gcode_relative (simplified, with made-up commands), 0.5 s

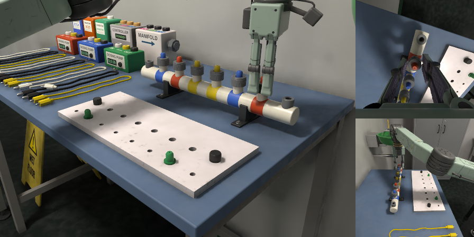R 783 -278 893, 0 0 -100, -95 -30 0, 36. Base. Camera 252 -593 1099, 62 66 -43, 72 -69 -2

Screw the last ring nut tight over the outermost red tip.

G91 G1 X0.0 Y-0.1 Z0.6 A0.1 B0.0 C28.4 S36.2
